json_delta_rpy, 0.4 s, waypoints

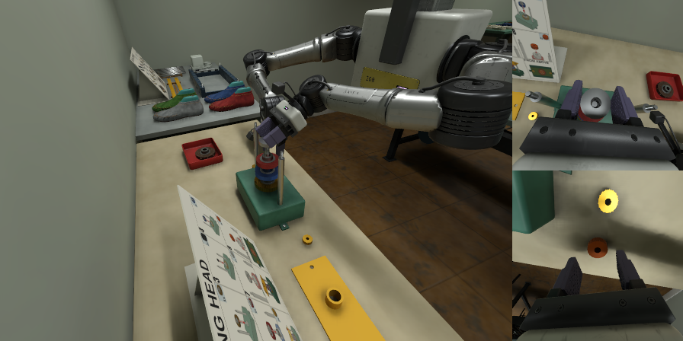R 441 -172 68, 0 0 -100, 25 -97 0, 56. L 583 -4 248, 82 -17 -54, -20 -98 0, 47. Base. Camera 907 492 572, -40 -69 -60, -85 52 -4

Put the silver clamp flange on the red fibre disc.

{"right": {"position": {"x": 0.4, "y": -0.3, "z": -38.2}}, "left": {"position": {"x": 0.2, "y": -0.1, "z": -28.7}, "grip": 0.40}, "base": {"forward": 0.0, "left": 0.2, "turn_left": 0.0}}
